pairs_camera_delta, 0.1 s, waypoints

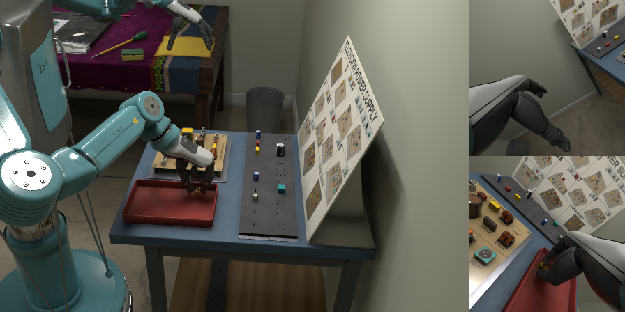R -83 71 1014, -3 83 56, 100 6 -4, 5, tips 15 32 124, 15 61 125, 7 44 64. L -132 -325 1341, -2 83 56, -99 4 -10, 96, tips 15 12 123, 21 -106 124, 4 -106 125. Base. Camera 654, 2 -83 -56

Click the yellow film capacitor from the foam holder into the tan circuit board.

R: position x=+0 y=+0 z=+0 rotation rx=-0.1 ry=-0.2 rz=-0.6 grip=+5 thumb thumb_x=+0 thumb_y=-3 thumb_z=+0 index index_x=+0 index_y=+3 index_z=+0 middle middle_x=+0 middle_y=-1 middle_z=+7 | L: position x=+0 y=+0 z=+0 | base forward=+0 left=+0 turn_left=+0.0
